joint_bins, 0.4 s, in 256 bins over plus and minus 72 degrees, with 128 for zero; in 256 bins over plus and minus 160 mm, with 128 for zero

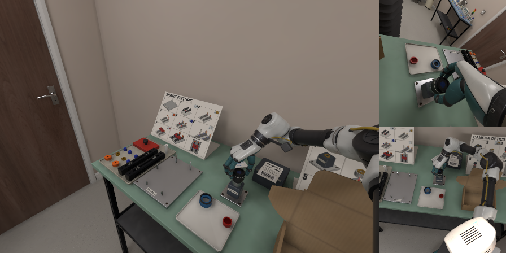R joints -32 112 69 -17 71 72, 434 -479 976, 0 1 -100, 34 94 0, 51, tips 15 14 124, 24 80 125, 6 80 125, -10 41 60, -21 40 54. Torso joints 289. Base. Camera 113 -53 1418, 76 -46 -45, -50 -86 4

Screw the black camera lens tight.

128 128 128 128 128 127 131 128 129 128 128 127 128 129 127 128 128 128 131 128 127 131 128 128 128 128
